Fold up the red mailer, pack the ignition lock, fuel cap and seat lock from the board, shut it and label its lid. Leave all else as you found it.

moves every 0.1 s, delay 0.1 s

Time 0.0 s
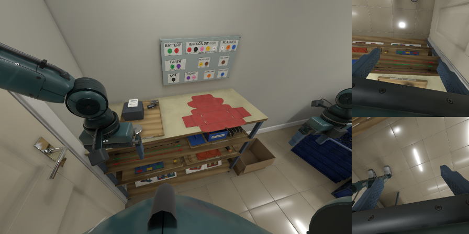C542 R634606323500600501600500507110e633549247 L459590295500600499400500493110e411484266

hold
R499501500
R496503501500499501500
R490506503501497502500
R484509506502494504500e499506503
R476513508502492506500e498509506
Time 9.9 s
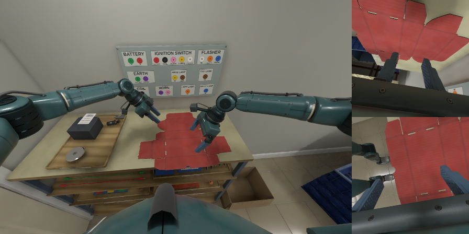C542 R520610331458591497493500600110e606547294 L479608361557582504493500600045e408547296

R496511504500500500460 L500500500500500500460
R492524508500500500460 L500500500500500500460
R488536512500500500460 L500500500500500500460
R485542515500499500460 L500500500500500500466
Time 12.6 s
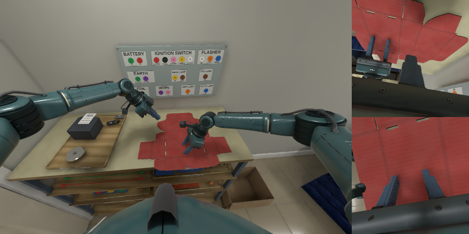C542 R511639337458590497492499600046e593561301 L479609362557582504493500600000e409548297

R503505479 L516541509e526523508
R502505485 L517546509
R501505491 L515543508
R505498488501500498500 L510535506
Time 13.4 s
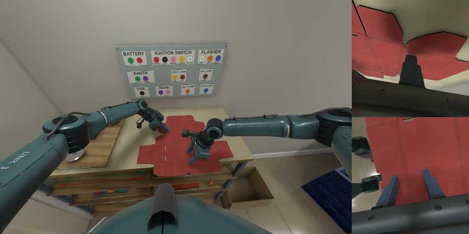C542 R516634321464593501492496600046e602556297 L489637366558582504493500600000e429566300

R519501466510502484500e498496502
R518501468511502484500
R516501471512502486500 L500500500
R513504479515502490500
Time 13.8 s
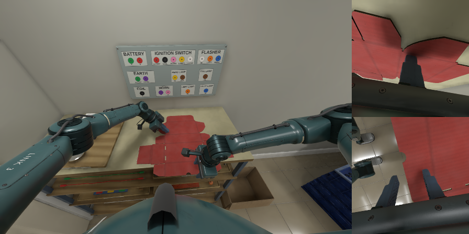C542 R524634306486598517493482598046e601554297 L489640366558582504493500600000e430567300

R508507492517502495500
R503509501518501498500
R500510506519500500500 L500500500500499500500
R498511507519500501500
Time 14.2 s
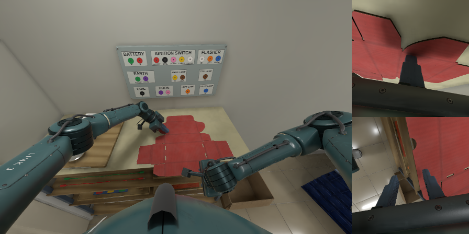C542 R528637301497592540493460591046e598561298 L489640367557582504492500600000e430567300

R499510508519500502500
R499508510519500502500
R499506513519500502500e497524491
R498504517519500502500e500525487
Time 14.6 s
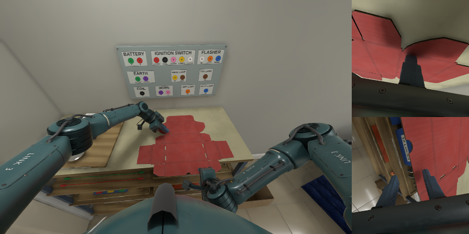C542 R527641305495577564494436576046e594571297 L489640367557582505491500600000e430567299

R498502522519500502500e501522486
R498501523517500501500e498515492
R498500521513500501500e496507498
R498499515508499501500
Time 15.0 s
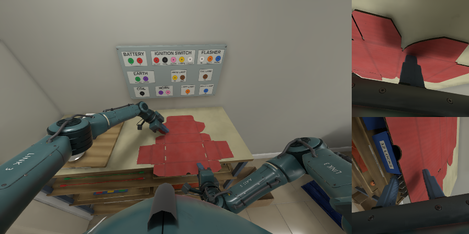C542 R527643312494559581496419558046e594580292 L489640367557582505492500600000e430567300

R499500507
R500500502501500500500
hold
hold
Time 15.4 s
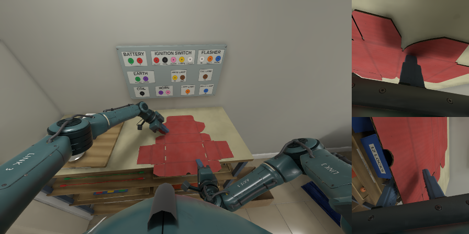C542 R526643317493550586496413550046e593581292 L489640367557582505492500600000e430567299

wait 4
L500503500
L500505500
L500505499
hold
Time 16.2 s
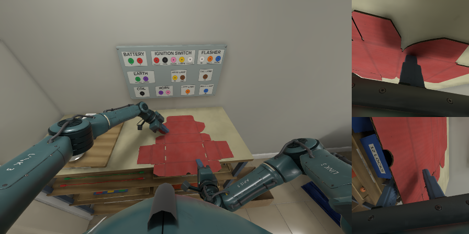C542 R526642317493550586496413550046e593581293 L489640367558582505491500600000e430567300

hold
R500497500500500500460
R499494501500500500460 L500504499
R499493502500501500460
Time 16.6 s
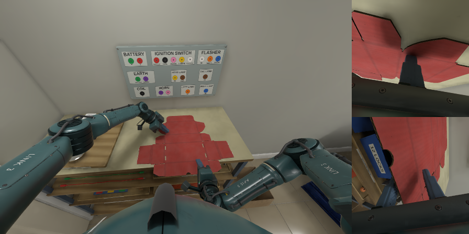C542 R526642317493550586496413550045e593581293 L489640367558581505491500600000e430567300

R499493502500501500464
R499492502
R500493502499500500500
R500493502491500499500
